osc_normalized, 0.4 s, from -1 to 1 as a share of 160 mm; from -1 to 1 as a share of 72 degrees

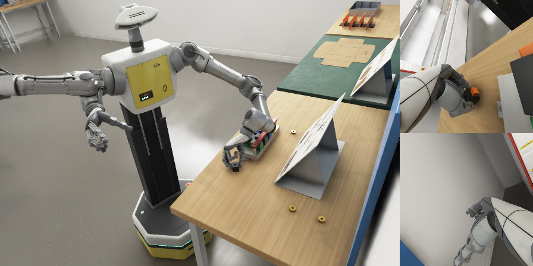R 529 -325 427, 85 42 -31, 48 -86 17, 104, tips 9 -10 133, 25 112 135, 7 113 135, -11 113 131. L 547 135 26, 39 -25 -88, 54 84 0, 24, tips 15 -30 134, 25 -70 135, 7 -71 135, -11 -44 66. Base. Camera 1334 -508 935, -70 43 -57, 58 81 -11

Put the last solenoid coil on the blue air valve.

[0.000, 0.000, 0.000, 0.000, 0.000, 0.000, -1.00, 0.000, 0.000, 0.000, 0.000, 0.000, 0.000, 0.000, 0.000, 0.000, 0.000, 0.000, 0.000, -0.001, 0.003, 0.122, 0.000, 0.001, 0.007, 0.82, -0.007, 0.053, 0.021, 0.005, -0.029, 0.010, 0.005, -0.024, 0.012, 0.000, -0.007, -0.024, 0.000, 0.000, 0.000]
